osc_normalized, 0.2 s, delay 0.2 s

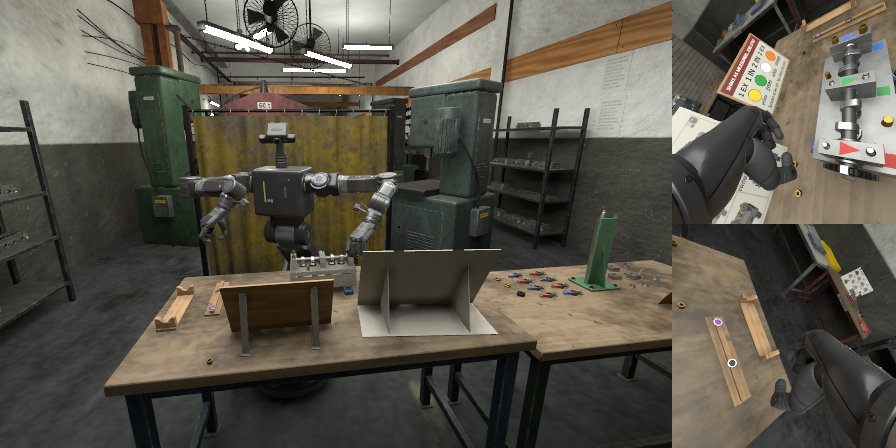R 532 -46 203, -5 -10 -99, 90 -43 0, 18, tips 17 24 107, 17 70 108, 6 43 74, -10 40 66, -22 39 60. L 412 499 152, 1 -2 -100, -88 48 -2, 12, tips 18 -28 106, 17 -67 108, 6 -43 74, -10 -40 66, -21 -39 60. Base. Camera 1533 757 590, -92 -28 -26, -29 96 -1

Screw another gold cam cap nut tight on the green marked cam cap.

[0.000, 0.000, 0.000, 0.000, 0.000, 0.000, 0.63, 0.000, 0.000, 0.000, 0.000, 0.000, 0.000, 0.000, 0.000, 0.000, 0.000, 0.000, 0.000, 0.000, 0.000, 0.000, 0.002, 0.171, -0.269, 0.004, -0.002, 0.087, 0.74, 0.000, 0.000, 0.000, 0.000, 0.000, 0.000, 0.000, 0.000, 0.000, 0.000, 0.000, 0.000, 0.000, 0.000, 0.000, 0.000, 0.000, 0.000]
